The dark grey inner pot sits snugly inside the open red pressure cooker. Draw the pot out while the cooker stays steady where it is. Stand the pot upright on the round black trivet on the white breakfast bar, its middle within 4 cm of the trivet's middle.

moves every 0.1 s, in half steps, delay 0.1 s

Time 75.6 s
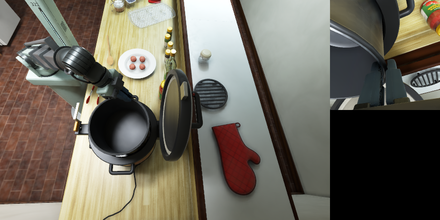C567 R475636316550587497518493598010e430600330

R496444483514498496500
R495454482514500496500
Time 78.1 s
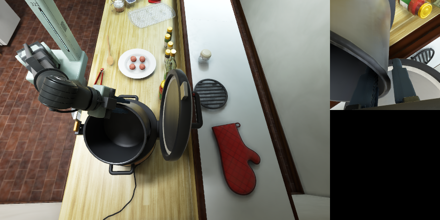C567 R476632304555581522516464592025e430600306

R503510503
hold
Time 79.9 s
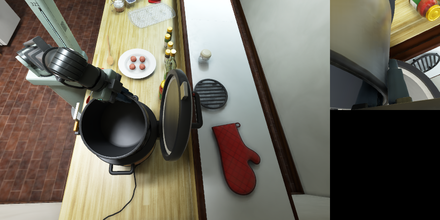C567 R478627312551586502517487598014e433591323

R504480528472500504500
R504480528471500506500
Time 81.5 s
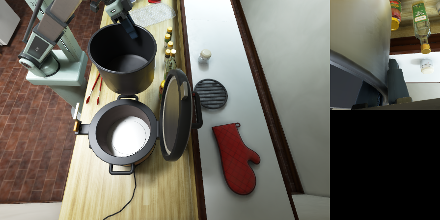C567 R483612378549585482505518598014e437580392

R577496588497484500500
R588496576494484500500
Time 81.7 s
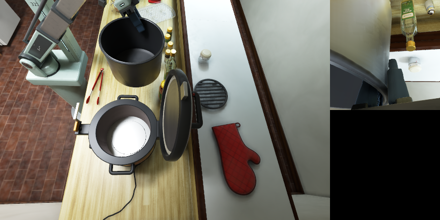C567 R488612386550585484501518598014e440580396

R599496560494484500500
R604496545497486500500
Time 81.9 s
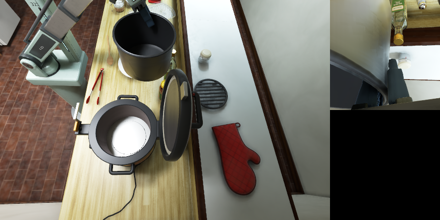C567 R500612394551585487493519598014e452579404

R615496528497486500500
R616498515496486499500
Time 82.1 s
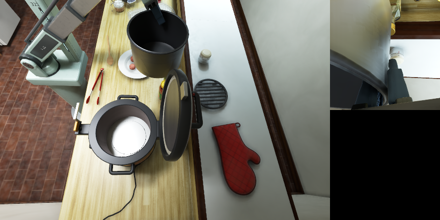C567 R512612398551585491488518598014e463578405

R617496498494488500500
R611496487496490499500
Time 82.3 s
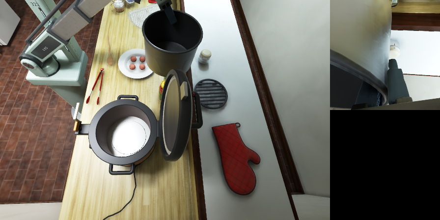C567 R522612399552585492484518597014e469578405

R612494471496492499500
R607496462496492499500
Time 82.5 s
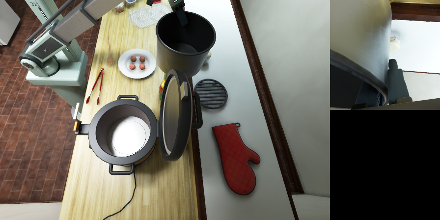C567 R534612397552585495481518596014e480577403

R604498451494494500500
R599502444494496500500
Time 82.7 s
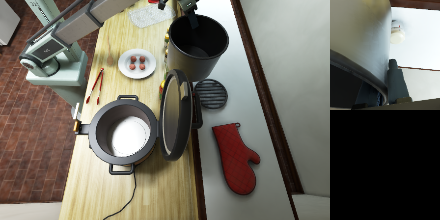C567 R545612393552585496478518596014e491577399

R586508440
R572514444496500499500
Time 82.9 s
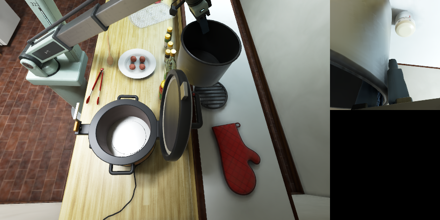C567 R557613386552585497476518595014e506577391

R562520446496500499500
R550522453
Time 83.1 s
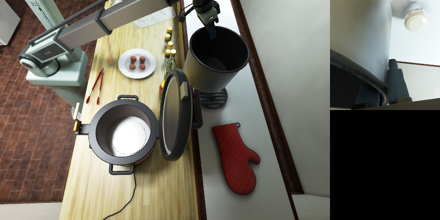C567 R563615381552585497476518595014e510578388

R542530460
R536534465
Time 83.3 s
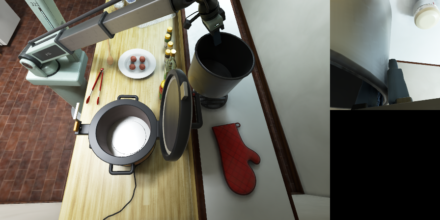C567 R568618377552585497476518595014e515580383

R527536467
R523540475
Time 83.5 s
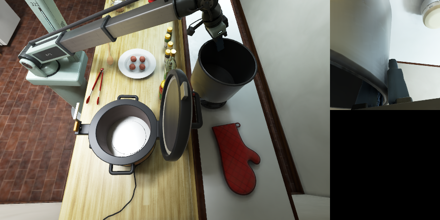C567 R572623373552585497476518595014e520586379

R515538481
R507528493
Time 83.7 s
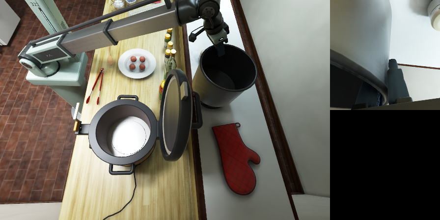C567 R574626371552585497476518595014e521588377

R500514497
R500504500
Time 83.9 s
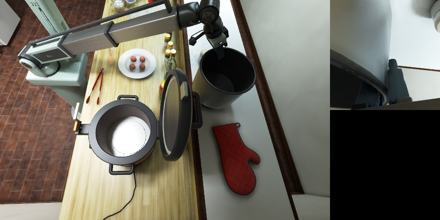C567 R574630370552585497476518595014e522592376

hold
hold
R499498499493500499500
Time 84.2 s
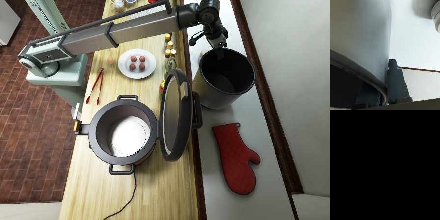C567 R574630370552585497476518595014e522592377

R499502499
R499506499
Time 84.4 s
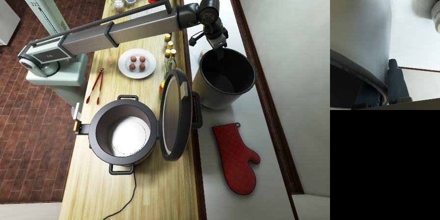C567 R574630370552585496476519595014e522593377

R500508500
R500508500
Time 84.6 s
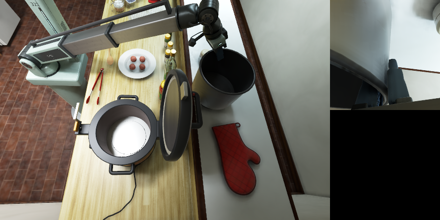C567 R574631370552585496476519595014e522594377

R497506500
R497506500
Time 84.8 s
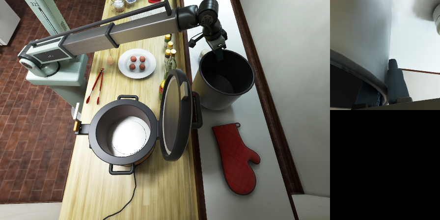C567 R574633370552585496476519595014e522595377

R499506499
R500508500
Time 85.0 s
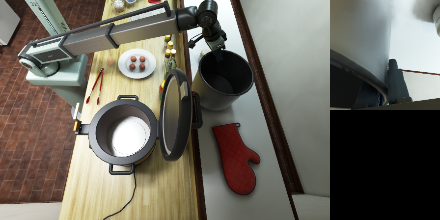C567 R574633370552585496476519595014e522596377

R499508499
R499508499
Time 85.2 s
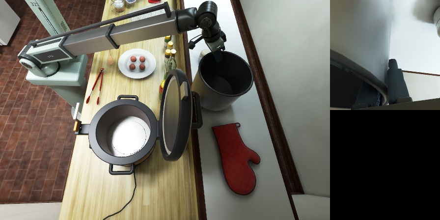C567 R574635370552585496476519595014e522597377

R499508499
R499508499
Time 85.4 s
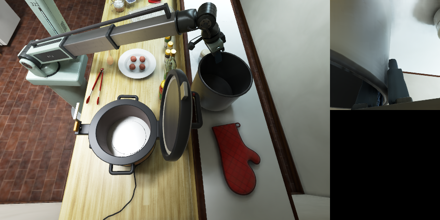C567 R574636370552585496476519595014e522598377

R500508500
R500496500
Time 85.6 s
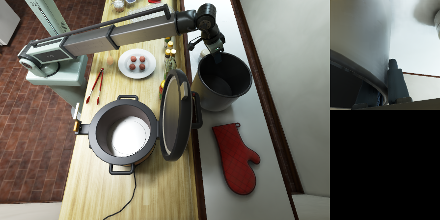C567 R574636370553585495477520595014e522598377

hold
hold
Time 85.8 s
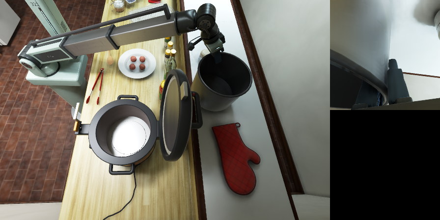C567 R574636370552585495476520595014e522598377

R499498499
hold
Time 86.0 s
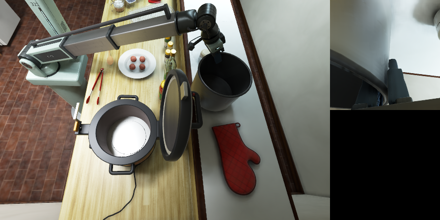C567 R574636370553585496476519595014e522598377

hold
R500502497500500500528
R500504497
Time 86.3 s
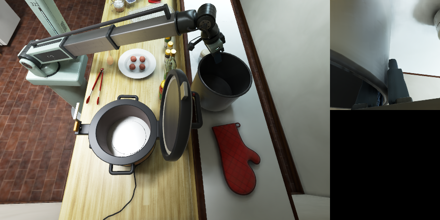C567 R574636370553585496476519595014e522598377

R500504500
hold
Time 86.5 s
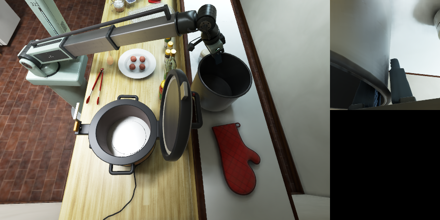C567 R574636370552585496476518595024e522598376

hold
hold
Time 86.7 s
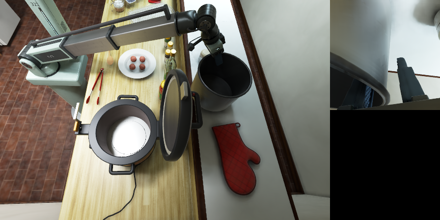C567 R574636370553585496476519595042e522598377

hold
hold
R497494500500500500515
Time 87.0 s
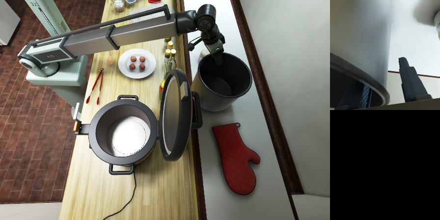C567 R574636370553585496476519595042e522598377

R494484500500500500529
R492468500
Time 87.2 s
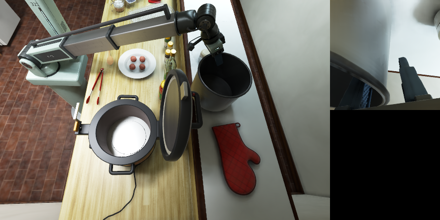C567 R574635370553585496476519595042e521597377

R486452501500500500540
R476434503500500500540
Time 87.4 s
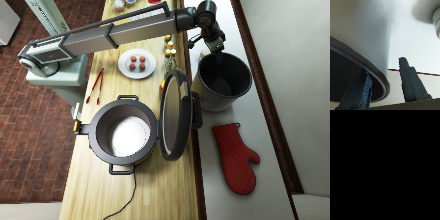C567 R573632370553585496476519595042e521596377

R469424504500500500540
R459420506500500500540
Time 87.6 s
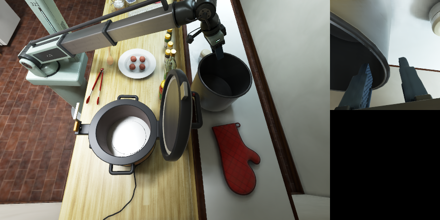C567 R569623371553585496476519595050e517586378

R454424507500500500540
R452438508500500500535
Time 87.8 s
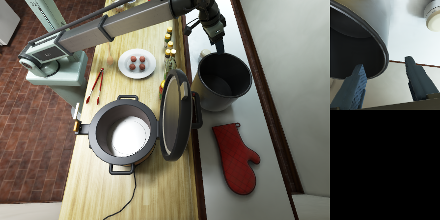C567 R566616371553585496476519595063e515582378

R455452508
R462468506
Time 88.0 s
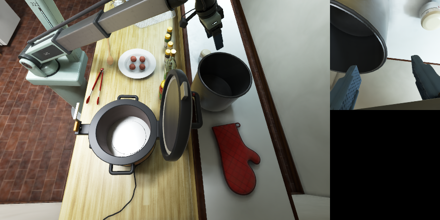C567 R561610372553585496476520595081e511576379

R469476504
R485490502
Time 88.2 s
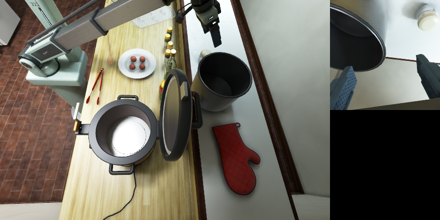C567 R556607373553585496477520595094e505571379

hold
hold
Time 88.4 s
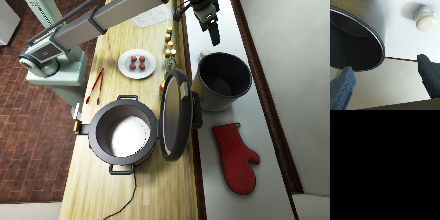C567 R556606373553585496477520595094e505571380

hold
hold
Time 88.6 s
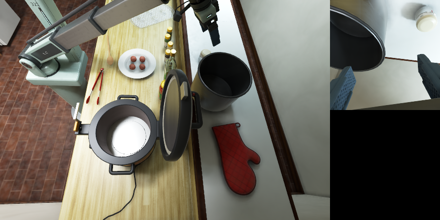C567 R556606373553585496476519595094e505571380

hold
hold
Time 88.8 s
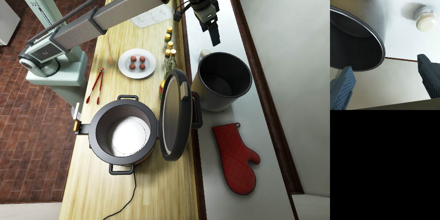C567 R556606373553585496476519595094e505571380

hold
hold
